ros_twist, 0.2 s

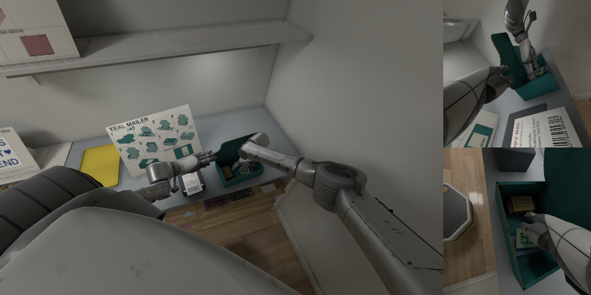R 575 101 50, 1 -49 -87, -3 87 -49, 38, tips 30 105 101, 29 155 104, 14 164 112, -19 153 110. L 428 322 106, 32 -14 -94, -86 37 -34, 41, tips 30 -105 101, 28 -156 104, 10 -167 109, -18 -153 110. Base. Head 28 52. Camera 117 35 818, 55 29 -79, 47 -88 0

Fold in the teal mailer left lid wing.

right_twist: {linear: {x: 0.001, y: 0.002, z: -0.001}, angular: {x: 0.00, y: 0.00, z: 0.00}}
right_gripper: {position: 0.038}
right_thumb: {thumb_x: 0.000, thumb_y: 0.000, thumb_z: 0.000}
right_index: {index_x: 0.000, index_y: 0.000, index_z: 0.000}
right_middle: {middle_x: -0.015, middle_y: 0.002, middle_z: 0.000}
right_ring: {ring_x: 0.000, ring_y: 0.000, ring_z: 0.000}
left_twist: {linear: {x: -0.051, y: 0.055, z: 0.000}, angular: {x: 0.00, y: 0.00, z: 0.00}}
left_gripper: {position: 0.037}
left_thumb: {thumb_x: 0.000, thumb_y: 0.000, thumb_z: 0.000}
left_index: {index_x: 0.003, index_y: -0.002, index_z: -0.005}
left_middle: {middle_x: -0.011, middle_y: 0.011, middle_z: 0.009}
left_ring: {ring_x: 0.000, ring_y: 0.000, ring_z: 0.000}
cmd_vel: {linear: {x: -0.001, y: -0.001}, angular: {z: 0.00}}
head: {pan: 0.00, tilt: 0.00}
